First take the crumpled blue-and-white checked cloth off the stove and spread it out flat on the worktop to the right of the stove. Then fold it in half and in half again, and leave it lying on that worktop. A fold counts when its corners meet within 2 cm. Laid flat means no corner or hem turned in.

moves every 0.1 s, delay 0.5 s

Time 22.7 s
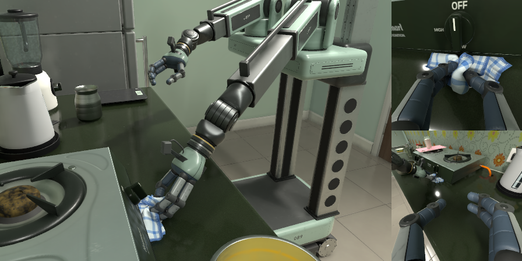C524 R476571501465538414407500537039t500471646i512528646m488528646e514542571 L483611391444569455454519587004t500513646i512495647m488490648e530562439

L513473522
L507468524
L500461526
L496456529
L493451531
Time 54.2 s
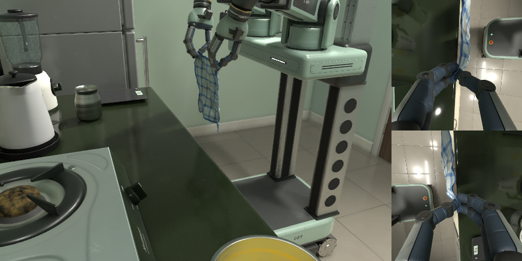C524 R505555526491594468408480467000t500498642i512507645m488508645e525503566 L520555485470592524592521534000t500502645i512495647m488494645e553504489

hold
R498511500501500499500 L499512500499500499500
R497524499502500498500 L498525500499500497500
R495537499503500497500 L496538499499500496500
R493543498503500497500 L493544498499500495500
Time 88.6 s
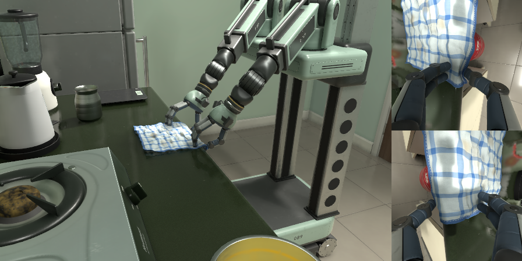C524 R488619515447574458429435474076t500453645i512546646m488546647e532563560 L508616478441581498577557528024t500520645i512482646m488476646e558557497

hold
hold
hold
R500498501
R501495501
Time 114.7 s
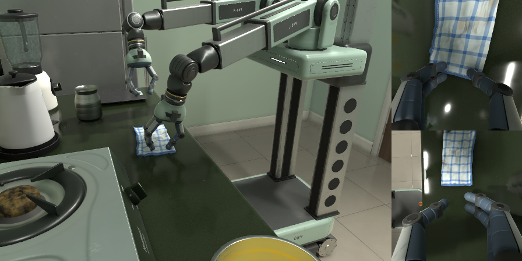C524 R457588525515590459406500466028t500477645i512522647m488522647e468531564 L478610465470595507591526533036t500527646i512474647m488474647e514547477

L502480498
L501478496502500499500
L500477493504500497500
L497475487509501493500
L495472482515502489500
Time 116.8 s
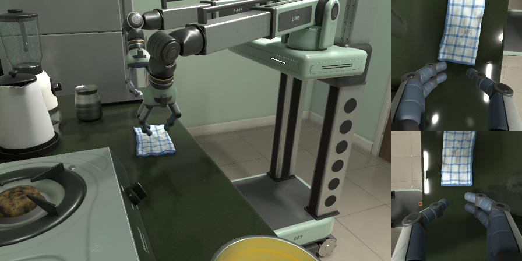C524 R457588525515590459406500466028t500477645i512522647m488522647e468531564 L474594457486596526594504535036t500527646i512474647m488474647e501533459

L482518503492499503500
L488521503
L493522504
L496520503
L499514502
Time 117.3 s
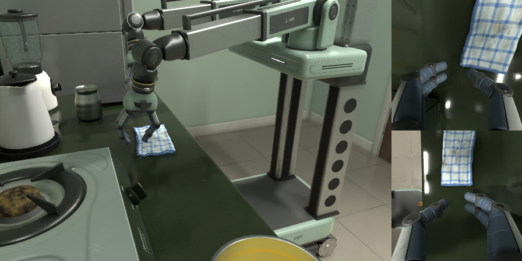C524 R457588525515590459406500466028t500477645i512522647m488522647e468531564 L458602457479598505592518534036t500527646i512474647m488474647e491539469

L500508502
hold
hold
hold
L500499500
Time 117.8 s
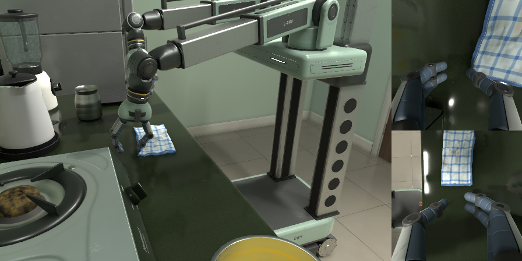C524 R457588525515590459406500466028t500477645i512522647m488522647e468531564 L455610458478598501592520534036t500527646i512474647m488474647e489546472

hold
L500500500
L500501500
L500502500
L499502500
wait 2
L502501501t500501500
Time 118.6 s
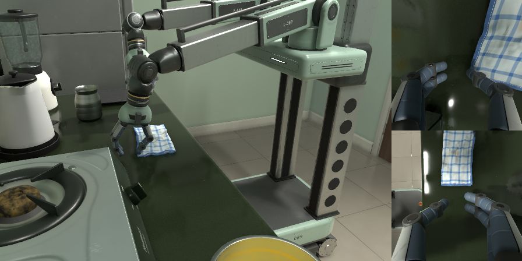C524 R457588525515590459406500466028t500477645i512522647m488522647e468531564 L455611458478597501592521534036t500527646i512474647m488474647e489547472

L504501502
L506501502
L507501502
L507501502t500503501
L507501502
hold
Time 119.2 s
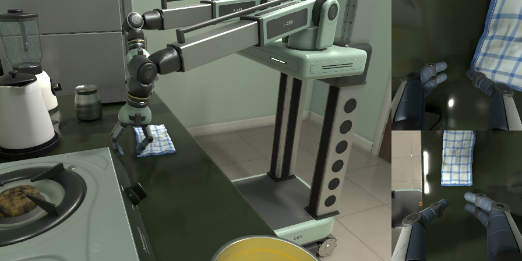C524 R457588525515590459406500466028t500477645i512522647m488522647e468531564 L455612458478597501592520534034t500526645i512474647m488474647e489547472

L504501501t500504501
hold
Lt500504502
Lt500505502
hold
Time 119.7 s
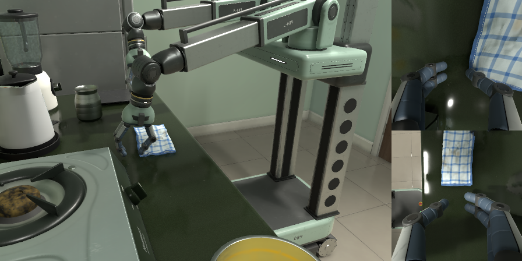C524 R457588525515590459406500466028t500477645i512522647m488522647e468531564 L457612459478597501592521534034t500525645i512474647m488474647e491547473

L501500501
L501498500t500506501
L500495500
L497494498
L495494497
L494497497t500498500
L495501498t500496499
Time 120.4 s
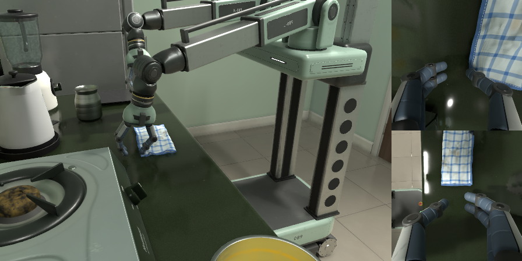C524 R457588525515590459406500466028t500477645i512522647m488522647e468531564 L458611459478597501592520534035t500527646i512474647m488474647e491547473

hold
hold
hold
L500499500
hold
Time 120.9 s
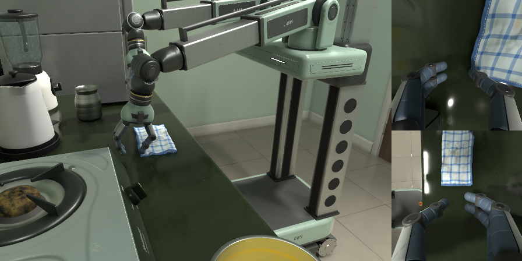C524 R457588525515590459406500466028t500477645i512522647m488522647e468531564 L456610458478597501592520534038t500530646i512474647m488474647e490546472

hold
L500500500
L500501500
hold
L500501500
L501500501
L503500501
L504500502
L505500502
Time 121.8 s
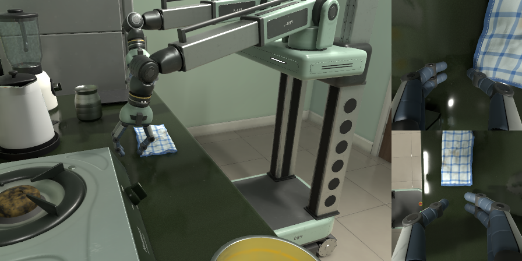C524 R457588525515590459406500466028t500477645i512522647m488522647e468531564 L456611458478597501592521534036t500527645i512474647m488474647e489547472

L506500502
L506500502
hold
Lt500502501
hold
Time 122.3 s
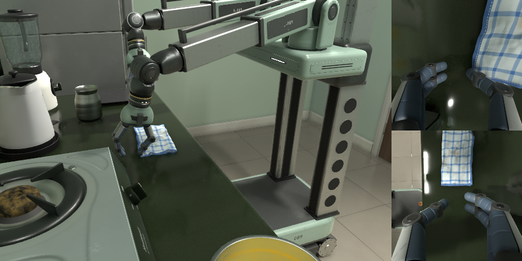C524 R457588525515590459406500466028t500477645i512522647m488522647e468531564 L457611458478597501592521534035t500526645i512474647m488474647e490547472

hold
L501498501t500503501
L502497501
L504497501t500503501
L506497502
L509497503
L511498504t500500499
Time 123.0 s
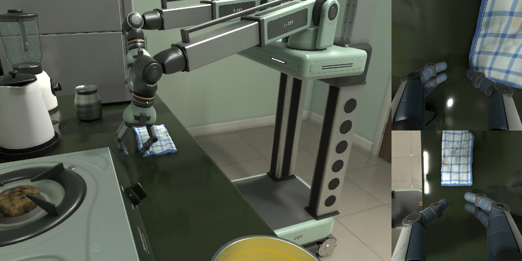C524 R457588525515590459406500466028t500477645i512522647m488522647e468531564 L458611459478597501592520534035t500526645i512474647m488474647e492547472

L513498504t500499499
L514499504
L514499504
L514499505
L514499505
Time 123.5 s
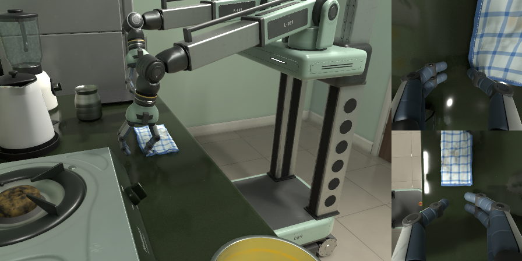C524 R457588525515590459406500466028t500477645i512522647m488522647e468531564 L461611459478597501592521534037t500528646i512474647m488474647e494547473

L514499505
L514499505
L513499504
L510499503
hold
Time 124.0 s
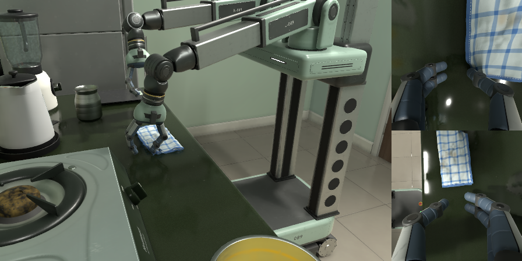C524 R457588525515590459406500466028t500477645i512522647m488522647e468531564 L466611461478597501592521534036t500527645i512474647m488474647e499546475

hold
hold
hold
L500494501
L501490501
